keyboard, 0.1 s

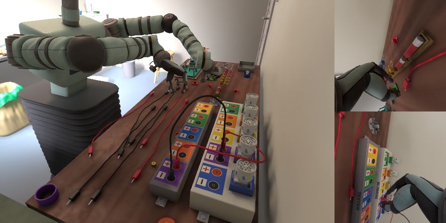R 33 288 627, 0 68 -74, 100 -2 -2, 11, tips 13 22 104, 13 56 106, 5 36 62. L 232 389 990, -11 74 66, -98 1 -18, 12, tips 12 -22 105, 13 -56 105, 5 -37 62. Base. Camera 437, -1 51 86, 100 1 0

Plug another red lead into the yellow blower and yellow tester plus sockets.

R> d1 f1 w1 L> f2 x1
